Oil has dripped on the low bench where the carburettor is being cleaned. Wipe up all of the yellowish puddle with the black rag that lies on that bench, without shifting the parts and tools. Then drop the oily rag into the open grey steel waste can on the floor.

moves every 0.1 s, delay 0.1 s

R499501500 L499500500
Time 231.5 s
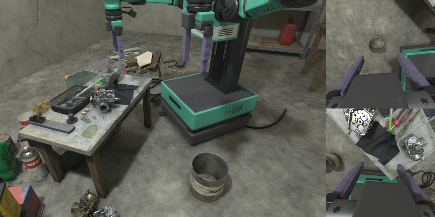C535 R450580470500600500457500590080e466529543 L522559390500600500457500590080e592510411

R500498510 L503509504500501500500
R496496525 L503524509500504500497
R493495540 L504537515500506500500
R492494550 L506544520500508500495
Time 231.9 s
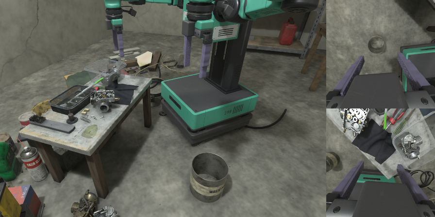C535 R450579477500600500457500590080e466529548 L523566393500600500460500592077e594513410

R492492556 L504548523499508500500
R492492558 L501549526499508500500
R492493558e512498548 L494545529500508500500
R492494557e515497544 L485540532500509501497
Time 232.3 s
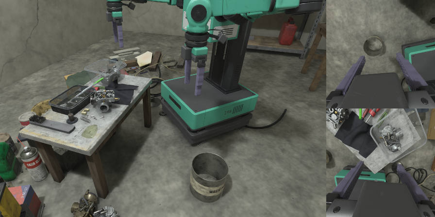C535 R446576500499600499457500590080e467529568 L524586403500600500471500596075e597516411

R493494554e517497539 L476533534500510502500
R494494550 L470525534501511504500e478576491
R495495544 L465518534501511505500e470581501
R495496535 L459513535500511504500e459569507
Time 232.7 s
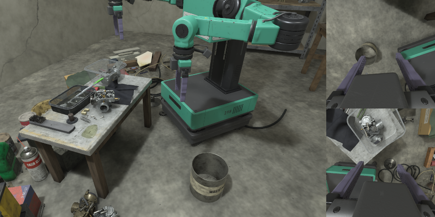C535 R443573522499600499457500590080e474529586 L514599416497600501486499599072e591538406

R496498522 L456511536500510504497
R498499510 L455510537500509504500
L456510537500509504500
L457510537500510504500
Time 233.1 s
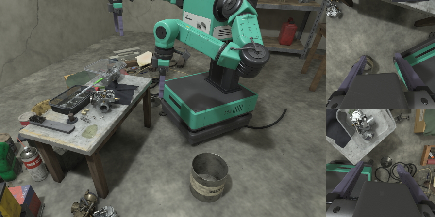C535 R442572529500600500457500590080e478529593 L495604431492600502500498600069e571562410

L457511536500510504500
L457511536501509505500
L456511536501509505497
L457510536501509504500
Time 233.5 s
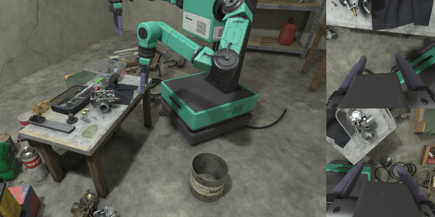C535 R442572529500600500457500590080e478529593 L477608446487599503515499599069e553569418

L457510536501509504500
L459511535501509504500
L463510531501508504500
L471508524501506504500
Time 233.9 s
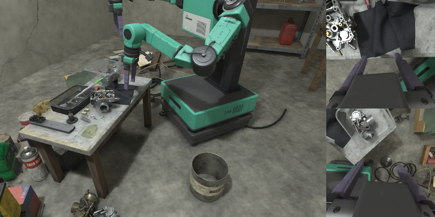C535 R442572529500600500457500590080e478529593 L459612461483598505528500596066e537570428

L480505516501504503500
L490503507
hold
hold
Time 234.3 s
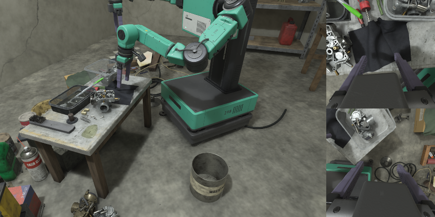C535 R442572529500600500457500590080e478529593 L452613466481598506533500594066e530569434

hold
hold
hold
R499501501
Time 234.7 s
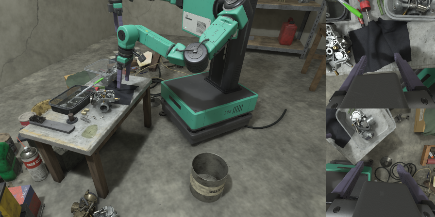C535 R442572529500600500457500590080e478529593 L452614466480598507533500594066e531569434

hold
R499501501
hold
hold
